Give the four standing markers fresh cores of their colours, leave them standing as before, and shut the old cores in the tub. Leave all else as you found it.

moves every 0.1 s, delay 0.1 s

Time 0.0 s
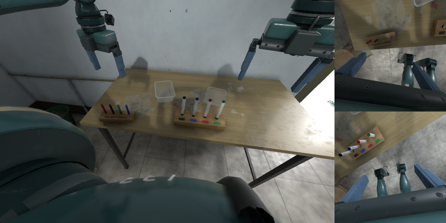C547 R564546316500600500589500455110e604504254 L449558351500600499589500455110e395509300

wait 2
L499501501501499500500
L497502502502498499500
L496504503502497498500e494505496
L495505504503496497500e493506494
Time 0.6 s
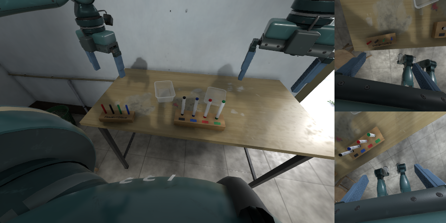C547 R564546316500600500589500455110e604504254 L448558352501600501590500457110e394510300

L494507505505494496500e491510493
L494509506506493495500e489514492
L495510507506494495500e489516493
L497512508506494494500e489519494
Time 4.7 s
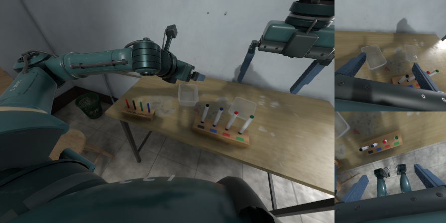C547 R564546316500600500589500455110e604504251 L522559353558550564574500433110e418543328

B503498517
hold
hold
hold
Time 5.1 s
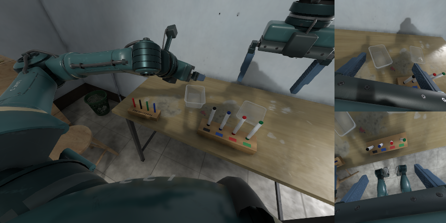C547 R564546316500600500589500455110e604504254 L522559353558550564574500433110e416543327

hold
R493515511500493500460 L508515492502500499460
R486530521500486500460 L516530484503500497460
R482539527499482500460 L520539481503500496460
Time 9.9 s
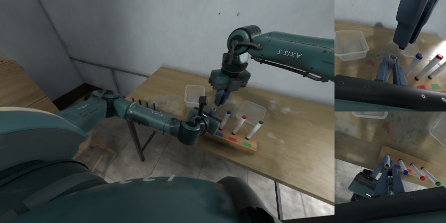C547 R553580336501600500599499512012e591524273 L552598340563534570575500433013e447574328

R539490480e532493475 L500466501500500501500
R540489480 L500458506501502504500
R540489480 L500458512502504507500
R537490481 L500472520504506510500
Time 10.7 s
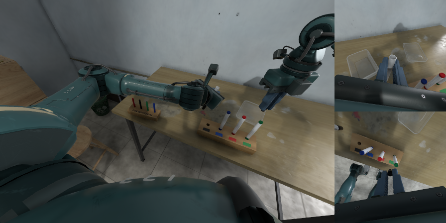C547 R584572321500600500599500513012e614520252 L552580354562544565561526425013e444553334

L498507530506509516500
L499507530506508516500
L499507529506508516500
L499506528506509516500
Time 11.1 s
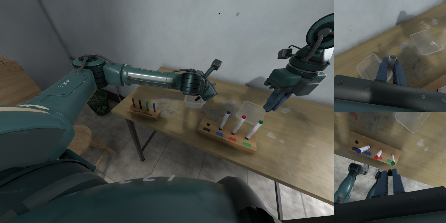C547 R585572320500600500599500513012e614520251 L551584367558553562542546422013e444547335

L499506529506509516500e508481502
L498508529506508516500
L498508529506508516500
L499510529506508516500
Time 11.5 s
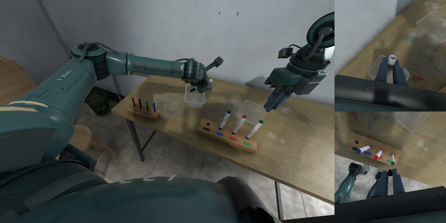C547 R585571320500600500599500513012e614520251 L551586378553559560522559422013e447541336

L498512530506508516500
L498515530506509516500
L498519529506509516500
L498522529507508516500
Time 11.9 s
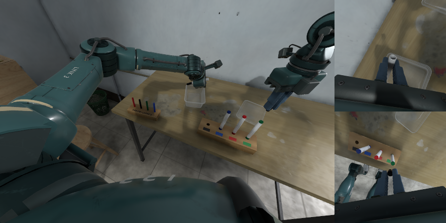C547 R585571320500600500599500513012e614520251 L550593392546567559494568427013e456538336

L498525529507508516500
L499523525505507513500e525506497
L499518519505508513500
L499509510512519520500
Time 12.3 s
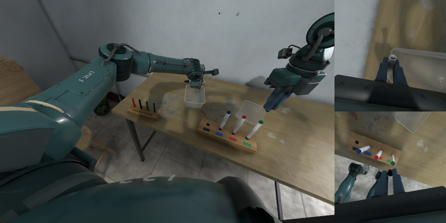C547 R585572320500600500599500513012e614520251 L550602402539570560474571434013e464541335

L499504503518532529500
L500499500520538533500
L500499499520539534500
L500500500521539535500e506489498
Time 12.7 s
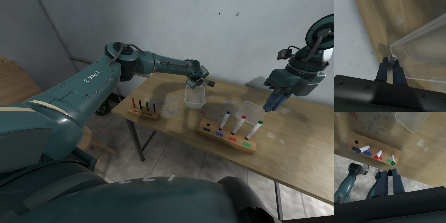C547 R585572320500600500599500513012e614520251 L550604404538570560424561476013e468540334

L500501500522539534500
L500499500521539534500e502497500
L500501500520536532500
L498508500519522518500e496506502
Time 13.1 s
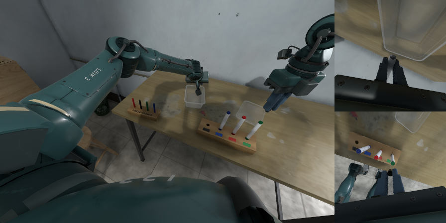C547 R585572320500600500599500513012e614520251 L550604404537570561411508545013e470537334

L499514498517508501500e488514503
Re500501500 L499515498515502492500e483526503
L500509499515501490500e482532502
L500504500515500490500
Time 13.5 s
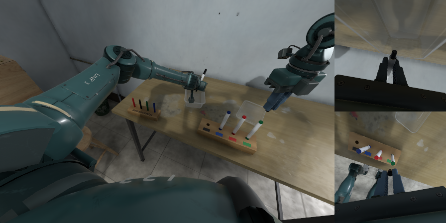C547 R585572320500600500599500513012e614520251 L549608403544555571415500553013e466542335

L500502501514500491500
L500500501509500495500
hold
L501499500
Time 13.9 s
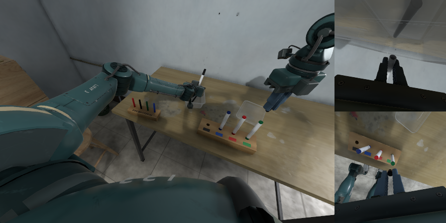C547 R585572320500600500599500513012e614520251 L549609403549539578415500553013e461553334

hold
hold
hold
L501490502
L502480504
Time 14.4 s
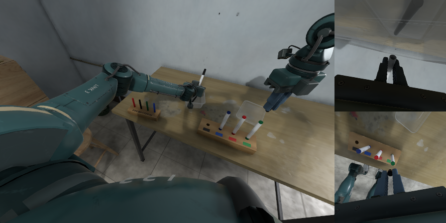C547 R585572320500600500599500513012e614520251 L549609403548539578415500553013e461554334

L503475505
L504477504
L503478504
L503481504499499497500
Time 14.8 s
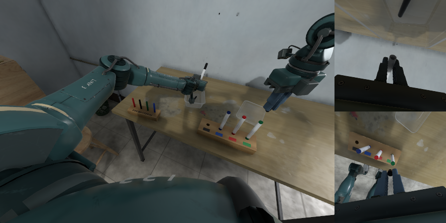C547 R585572320500600500599500513012e614520251 L551600405548539578415500553013e461548335

L501488503489491482500
L500497501479483465500
L499501500474479457500
L499501500474479456500
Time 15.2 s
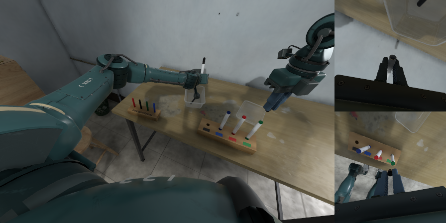C547 R585572320500600500599500513012e614520251 L551595406548539578413530539013e459549335

L500500500474479456500e495524495
L500500501473479456500
L500500501473479456500
L500501500474478456500
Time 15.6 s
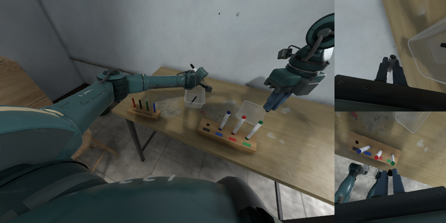C547 R585572320500600500599500513012e614520251 L551595406549539578448585491013e457560333

L500501499474478456500
L500500496475480458500
L500496484481486468500
L501491469487492479500e487514494
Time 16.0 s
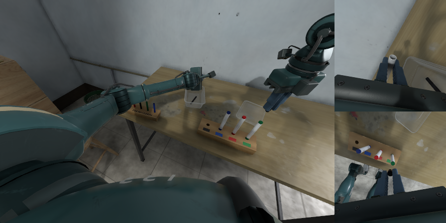C547 R585572320500600500599500513012e614520251 L551595406549539578515585449013e457572329

L500488461490496485500
L500489460491497487500
L501491459491497487500
L502490460490496486500
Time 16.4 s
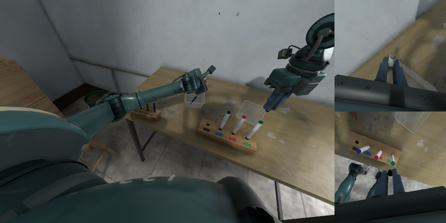C547 R585572320500600500599500513012e614520251 L551591391552539576541567438013e452578326

L502490460490496486500
L502490459491497486500
L501490459491497486500
L501489460491496487500
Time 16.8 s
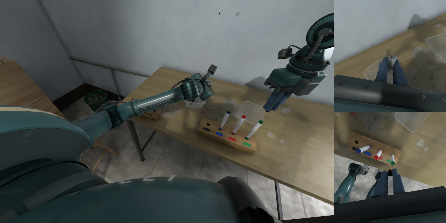C547 R585572320500600500599500513012e614520251 L551586373556538573557547432013e449585321

L502489460491496487500
L502489460491496486500e505515487
L501490459491496486500
L501492461491497486500
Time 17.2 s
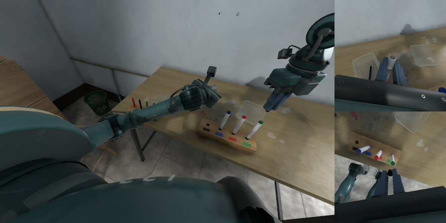C547 R585572320500600500599500513012e614520251 L551581356559537572568524431013e451592315

L501504465491497488500
L501517471493497490500
L501523483496499494500
L501521494499500498500
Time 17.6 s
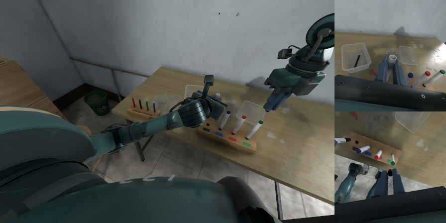C547 R585572320500600500599500513012e614520251 L551582341562535570574502433013e452601307

L500513500
L500505500
hold
hold
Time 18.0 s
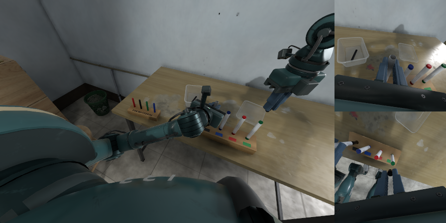C547 R585572320500600500599500513012e614520251 L552588340563534570574500433013e450603303

L501505500
L501511500
L501514500e494502497
L500515501e494501497
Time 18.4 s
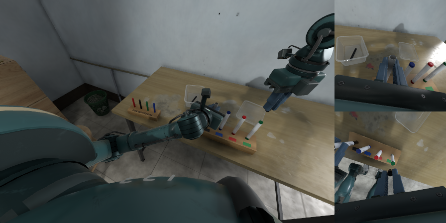C547 R585572320500600500599500513012e614520251 L552592340563534570574500433013e449604302

L500516500e494502495
L500517499e495504494
L500511500
hold
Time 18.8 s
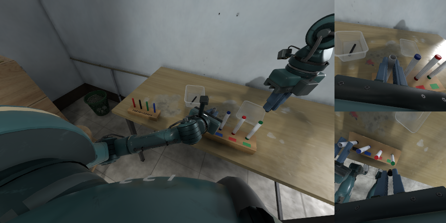C547 R585572320500600500599500513012e614520251 L552598340563534570574501433013e447605300

hold
hold
L500501500500500500513
hold
hold
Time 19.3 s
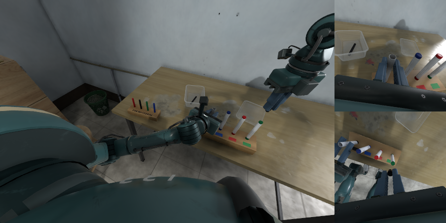C547 R585572320500600500599500513012e614520251 L552598340563534570574500433021e447605300

hold
L495497495
L486492485
L473490483499498500500
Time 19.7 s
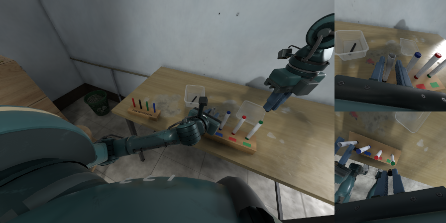C547 R585572320500600500599500513012e614520251 L550597338563534570574500433026e446605300

L461492490498494501500
L453496502497491502500e469496496
L449500512496489502500e466492498
L448502518495488502500e466491497
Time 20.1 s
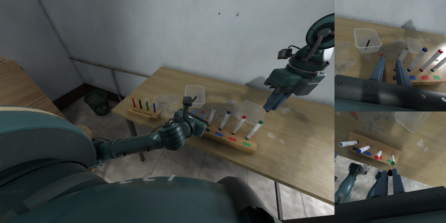C547 R585572320500600500599500513012e614520251 L533595336556538574580499440026e436605297

L449503520495488502500e466490497
L449503520496488502500e466487497
L448503519496487502500e466485496
L448502519496487502500e467482496
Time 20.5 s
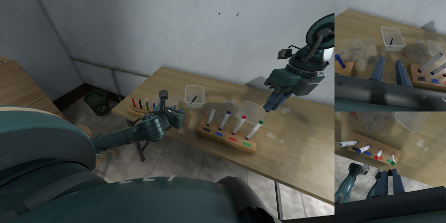C547 R585572320500600500599500513012e614520251 L511596344541544580589498455026e421600296

L448502519495487502500e467480496
L448503519495487502500e467478495
L448503518496488502500e468475494
L451502517496488502500e469474495
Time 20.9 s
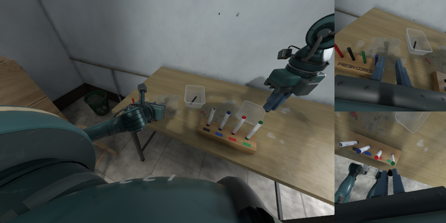C547 R585572320500600500599500513012e614520251 L489597352524551582596498473026e406592294

L454502516496489502500
L459502515496490502500
L465502512497491501500
L476501508498494501500
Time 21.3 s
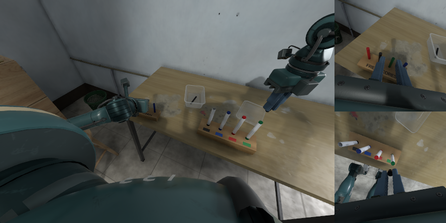C547 R585572320500600500599500513012e614520251 L470598359511556582599500487026e395580292

L488501504
L497500501
L500500500500499500500
hold
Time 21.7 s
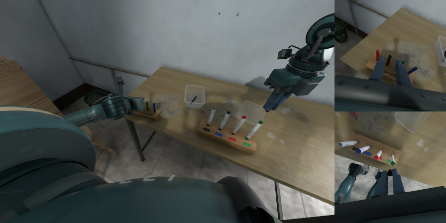C547 R585572320500600500599500513012e614520251 L465598360507557582600500491026e391576290

hold
L500505506
L501510512
L502512516
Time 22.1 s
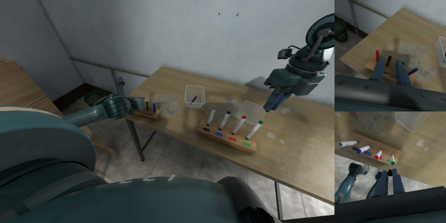C547 R585572320500600500599500513012e614520251 L466600362507557582600500492026e392577291

L502511516
L501510513
L501508510
L501505506
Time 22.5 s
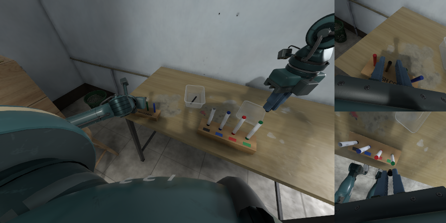C547 R585572320500600500599500513012e614520251 L466604368507557582600500492026e395581292

hold
hold
L500499500500500500474
hold
